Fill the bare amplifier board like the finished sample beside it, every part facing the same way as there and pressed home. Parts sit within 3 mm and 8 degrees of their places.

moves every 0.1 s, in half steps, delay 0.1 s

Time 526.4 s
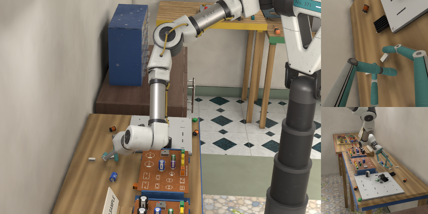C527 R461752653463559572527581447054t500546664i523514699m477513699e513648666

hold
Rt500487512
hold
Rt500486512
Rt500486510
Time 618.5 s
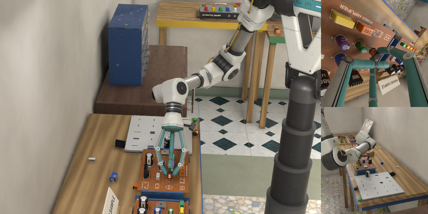C527 R514745608495575434495434425026t500530679i514505703m487502702e573696727

hold
R502502501
R503502502
R503504502
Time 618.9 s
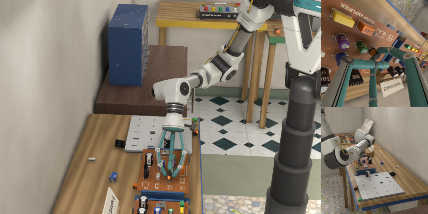C527 R514746608492579440495439421026t500530679i514505703m487502702e570697725

R503506502
hold
hold
R503504499
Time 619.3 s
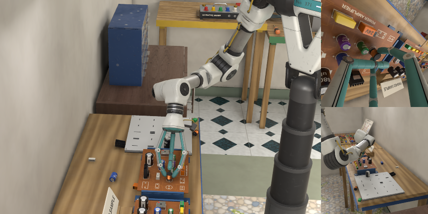C527 R514747608492579440496439421027t500530679i514506703m487503702e570696725

hold
hold
R504496498
R504488498
hold
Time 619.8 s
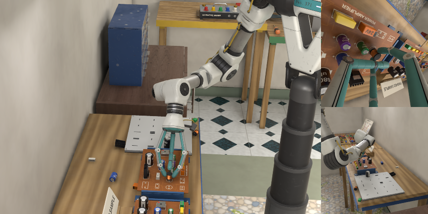C527 R514747608492579440496439421027t500530679i514506703m487503702e570697725

hold
R503494499
hold
hold
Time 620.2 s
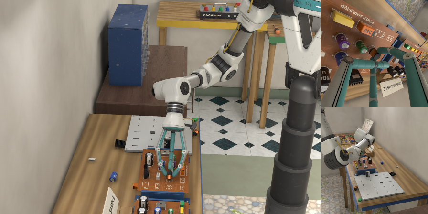C527 R514746608492580440496439421027t500530679i514505703m487503702e570696725

R504498498496508500500
R505500498493514501500
R507502499493514501500
R504502500
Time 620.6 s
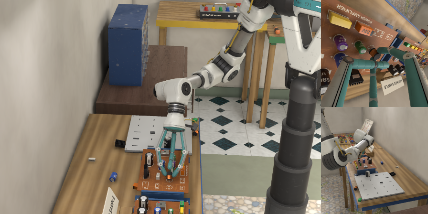C527 R514746607490578438492438422027t500530679i514505703m487503702e572697725

R503502499
R503504499
R503506502
R503506502
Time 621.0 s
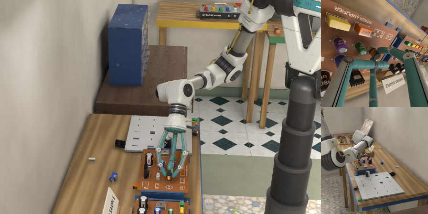C527 R514747607488577438490437423027t500530679i514505703m487503702e575698725

hold
hold
hold
R503494499
R503488499
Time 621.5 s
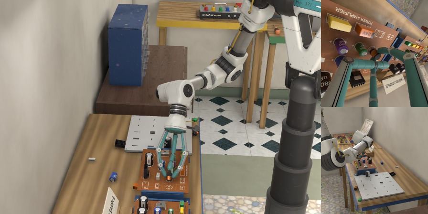C527 R514747607488577437490436424027t500530679i514506703m487504702e575698725

R503486499
hold
R503494499
hold
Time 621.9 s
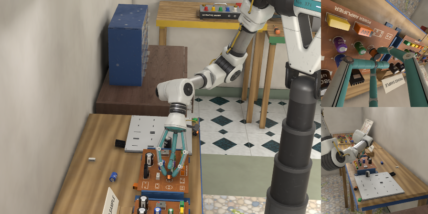C527 R514746607488577438490437423027t500530679i514505703m487503702e575698725

hold
hold
R504500500501506498500
R506502501501510498500
R506502501501510498500
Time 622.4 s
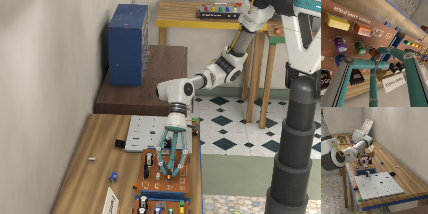C527 R514746607487577438488437423027t500530679i514505703m487503702e575698725

R504502500
R503502499
R503504499
R504504500
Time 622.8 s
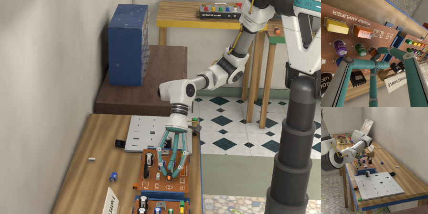C527 R514747607486578439485437424027t500530679i514505703m487503702e577698725

R505506503
hold
hold
hold
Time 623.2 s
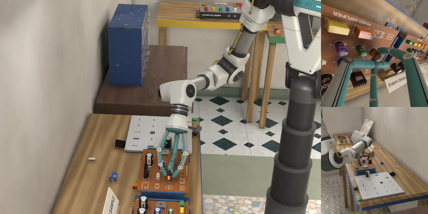C527 R515747608486577438485437424027t500530679i514506703m487505702e577698725

R503494499
R504488498
R502488497
hold
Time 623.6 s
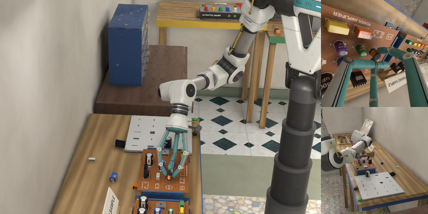C527 R515746608486578439485437424027t500530679i514505703m487505702e577698725

R503494499
hold
hold
R504498500498510495500
R504500500497518489500
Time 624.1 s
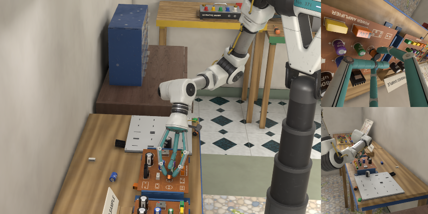C527 R515746607486578439485437424027t500530679i514505703m487505702e577698725

R506500501496516491500
R503502502
hold
R502504501500502500500
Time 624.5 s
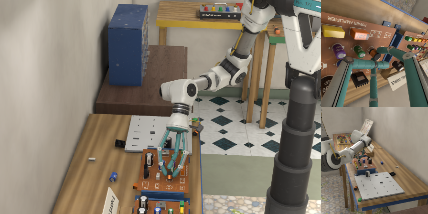C527 R515746608485577439476437426027t500530679i514505703m487505702e580700723

R504504500
R503506502
hold
hold
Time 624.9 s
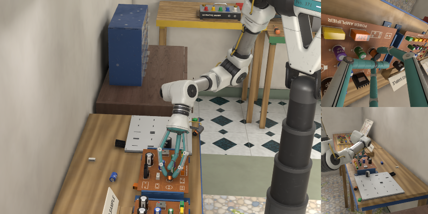C527 R515747608484577438476437427027t500530679i514505703m487505702e580700723

hold
R503496499
R501488498
R501488498
